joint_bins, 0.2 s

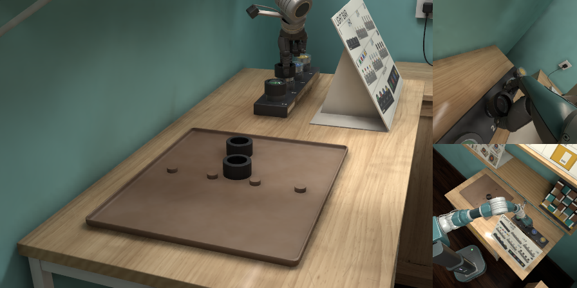R joints 35 128 -110 93 83 -42 127, -93 -703 96, -1 0 -100, -85 -52 0, 51, tips 15 13 124, 24 80 126, 6 78 125, -10 43 56, -22 41 51. Torso joints 777. Base. Camera 1167 64 494, -71 -58 -39, -62 78 -3

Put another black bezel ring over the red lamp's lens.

129 125 126 126 127 129 130 95 128 128 128 128 128 128 128 128 128 128 128 128 128 128 128 128 128 128 128
